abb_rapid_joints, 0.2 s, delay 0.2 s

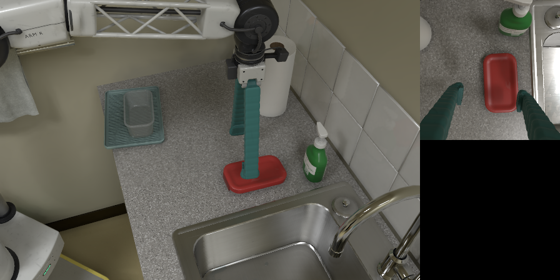R joints -37 21 77 1 80 1, 715 495 89, 1 2 -100, 58 -81 -1, 128. Torso joints 175. Camera 980 -234 955, -31 61 -73, 90 45 0
MoveAbsJ [-36.7,21.1,77.4,0.8,80.5,1.1], vmax, fine, tool0;
g_MoveTo 128.0;
Set_torso [174.8];

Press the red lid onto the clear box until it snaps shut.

MoveAbsJ [-35.1,23.5,74.5,0.4,80.8,-9.6], vmax, fine, tool0;
